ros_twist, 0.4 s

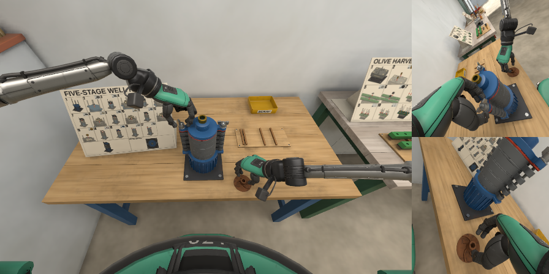R 350 -151 60, 0 0 -100, 76 65 0, 33, tips 14 23 124, 24 71 125, 7 71 125, -10 40 66, -22 39 59. L 446 80 264, -1 0 -100, -29 96 0, 26, tips 15 -26 124, 24 -67 126, 6 -68 125, -10 -40 66, -21 -39 59. Base. Head 0 49. Camera 97 0 625, 63 0 -78, 0 -100 0

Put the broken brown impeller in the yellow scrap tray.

right_twist: {linear: {x: -0.002, y: -0.004, z: -0.037}, angular: {x: 0.00, y: 0.00, z: 0.00}}
right_gripper: {position: 0.033}
right_thumb: {thumb_x: 0.000, thumb_y: 0.000, thumb_z: 0.000}
right_index: {index_x: 0.000, index_y: 0.000, index_z: 0.000}
right_middle: {middle_x: 0.000, middle_y: 0.000, middle_z: 0.000}
right_ring: {ring_x: 0.000, ring_y: 0.000, ring_z: 0.000}
right_little: {little_x: 0.000, little_y: 0.000, little_z: 0.000}
left_twist: {linear: {x: 0.000, y: 0.003, z: 0.061}, angular: {x: 0.00, y: 0.00, z: 0.00}}
left_gripper: {position: 0.026}
left_thumb: {thumb_x: 0.000, thumb_y: 0.000, thumb_z: 0.000}
left_index: {index_x: 0.000, index_y: 0.000, index_z: 0.000}
left_middle: {middle_x: 0.000, middle_y: 0.000, middle_z: 0.000}
left_ring: {ring_x: 0.000, ring_y: 0.000, ring_z: 0.000}
left_little: {little_x: 0.000, little_y: 0.000, little_z: 0.000}
cmd_vel: {linear: {x: 0.000, y: 0.000}, angular: {z: 0.000}}
head: {pan: 0.00, tilt: 0.00}
